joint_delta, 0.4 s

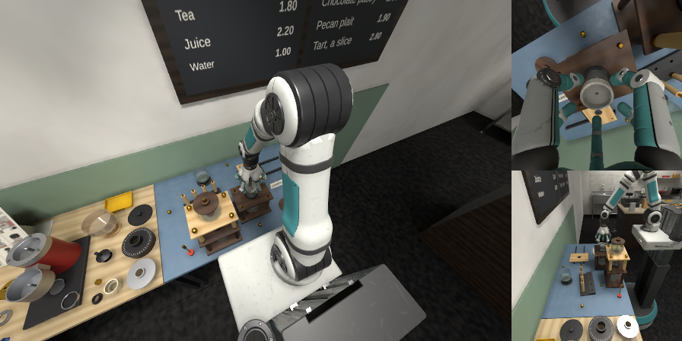R joints 3 14 132 0 33 -15, 441 -21 264, 0 0 -100, 98 19 0, 74, tips 0 -45 146, 43 -13 146, 27 37 146, -26 36 146, -42 -13 146. Torso joints 852. Base. Head -25 52. Camera 10 155 972, 56 -26 -79, -42 -91 0

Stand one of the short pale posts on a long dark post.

R495482492499527501489t500507500i493502500m496494500r504494500l507502500 B500500500
